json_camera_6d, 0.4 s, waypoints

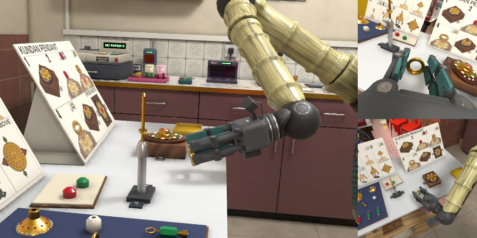R 41 61 835, -97 25 -5, -11 -21 97, 45. Camera 1152, 4 -98 -21
{"arm": {"position": [0.041, 0.061, 0.835], "rotation": [-0.237, -0.945, -0.226, -0.109, -0.205, 0.973], "gripper": 0.045}}

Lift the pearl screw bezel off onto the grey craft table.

{"arm": {"position": [0.057, 0.080, 0.834], "rotation": [0.016, -0.977, -0.211, -0.072, -0.212, 0.975], "gripper": 0.036}}
